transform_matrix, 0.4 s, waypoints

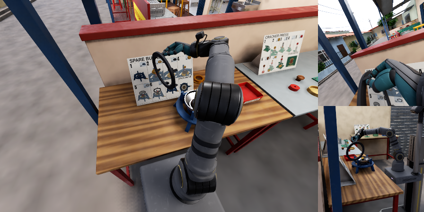R 516 -29 1186, 1 93 -36, 100 -1 0, 0, tips 12 38 101, 13 53 105, 6 38 52. Base. Camera 16 140 1456, 61 -17 -77, -27 -96 0
matrix: 0.003 1.000 0.010 0.516 0.358 -0.010 0.933 -0.029 0.934 0.000 -0.358 1.186; gripper: 0.000; thumb: 0.012 0.038 0.101; index: 0.013 0.053 0.105; middle: 0.006 0.038 0.052
base: 0.000 0.000 0.000

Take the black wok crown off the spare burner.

matrix: 0.005 1.000 0.009 0.515 0.357 -0.010 0.934 -0.031 0.934 -0.001 -0.357 1.188; thumb: 0.023 0.072 0.076; index: 0.028 0.003 0.058; middle: 0.005 0.038 0.052
base: 0.007 0.015 -0.002
